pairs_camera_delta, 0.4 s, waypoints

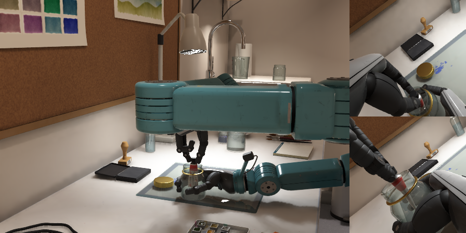R 25 189 1096, -86 28 -43, -49 -17 86, 34, tips 15 21 123, 21 73 124, 4 68 124. L 49 110 1094, 8 93 35, 90 8 -42, 3, tips 15 -33 125, 16 -59 126, 6 -44 70. Camera 424, 1 -98 -18

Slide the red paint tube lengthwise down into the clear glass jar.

R: position x=+0 y=+0 z=+0 grip=-15 thumb thumb_x=+3 thumb_y=+31 thumb_z=-8 index index_x=-1 index_y=-17 index_z=-3 middle middle_x=+1 middle_y=-15 middle_z=-7 | L: position x=+0 y=+15 z=+5 grip=-3 thumb thumb_x=+0 thumb_y=-3 thumb_z=-1 index index_x=+0 index_y=+3 index_z=-1 middle middle_x=+0 middle_y=+0 middle_z=+0
